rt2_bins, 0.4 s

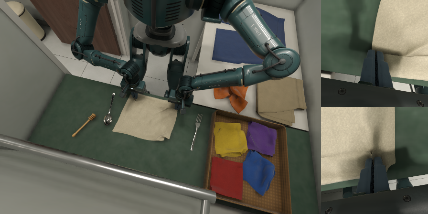R 320 -71 800, 11 0 -99, -6 -100 -1, 2. L 344 163 800, 10 -1 -99, -10 -100 0, 2. Base. Camera 637 89 1530, -36 -2 -93, -17 99 5

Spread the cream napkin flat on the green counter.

0 128 128 131 128 128 128 243 129 127 131 130 128 128 255 128 128 128
